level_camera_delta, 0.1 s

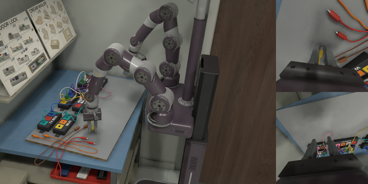R -23 867 1718, -24 97 7, -27 0 -96, 36. L -191 1037 1331, 0 100 0, -98 0 -19, 22. Base. Camera 1074, 3 51 86, 100 -6 0

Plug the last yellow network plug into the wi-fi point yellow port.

R500500500 L500510498500500500500 B500500500
